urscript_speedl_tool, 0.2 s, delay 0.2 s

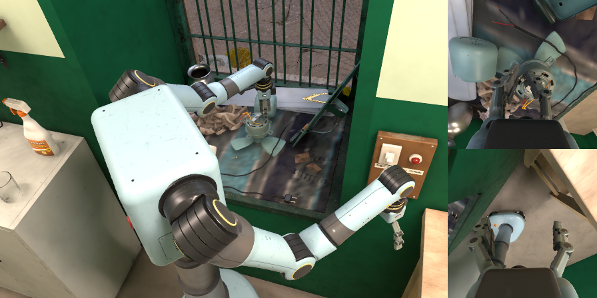R 325 1094 636, 0 100 0, 43 0 -90, 104. L 29 1207 1303, 1 100 1, -1 1 -100, 16. Camera 1342, -9 73 67, 99 12 0

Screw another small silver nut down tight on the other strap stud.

speedl(in_tool([0.000, 0.000, 0.000, 0.00, 0.00, 0.00]), a=5) # right
rq_move(0) # right
speedl(in_tool([0.002, -0.010, -0.001, 0.02, -0.03, -1.02]), a=5) # left
rq_move(216) # left
